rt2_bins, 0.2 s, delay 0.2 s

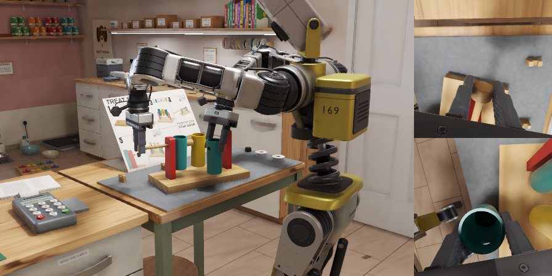R 322 63 1013, 7 31 -95, 98 -21 0, 49. L 511 212 1011, 0 0 -100, 91 -41 0, 27. Base. Camera -492 1272 1390, 56 -80 -23, -82 -57 -1

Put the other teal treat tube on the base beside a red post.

0 134 96 122 128 126 111 152 128 128 128 128 128 128 255 128 128 128
